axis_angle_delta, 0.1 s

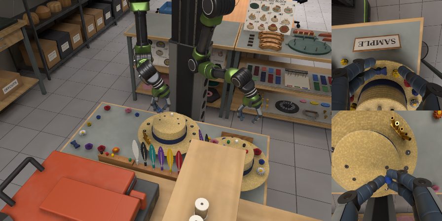R 379 81 199, 2 -4 -100, 34 -94 5, 1, tips 0 -11 145, 12 8 146, -12 8 146. L 191 488 170, 0 0 -100, -3 100 0, 40, tips 0 29 146, 12 -28 146, -12 -28 146. Base. Camera 1324 677 1086, -67 -40 -62, -51 86 -1

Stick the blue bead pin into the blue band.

right position: 0.0 0.0 -0.8; gripper: 0.0; thumb: 0.0 0.5 -0.2; index: 0.0 -0.5 -0.2; middle: 0.0 -0.4 -0.2
left position: 0.0 0.0 0.0; gripper: 3.9; thumb: 0.0 0.0 0.0; index: 0.0 0.0 0.0; middle: 0.0 0.0 0.0
base: 0.0 0.0 0.0
